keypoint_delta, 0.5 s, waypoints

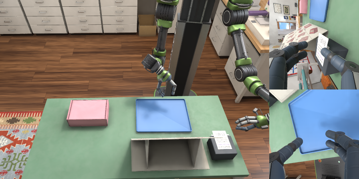R 221 999 886, 26 84 -48, -91 38 18, 48, tips 0 -33 145, 12 32 147, -12 32 147. L 586 983 635, -95 31 -3, 31 95 1, 27, tips 0 23 145, 12 -22 147, -12 -22 147. Base. Camera 1971, 1 74 68, 100 -1 0

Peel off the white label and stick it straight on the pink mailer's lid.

R500501500496501502504498500t500500500i500500500m500501499 L491549499499496499501504499t500500500i500500500m500500500 B500500500
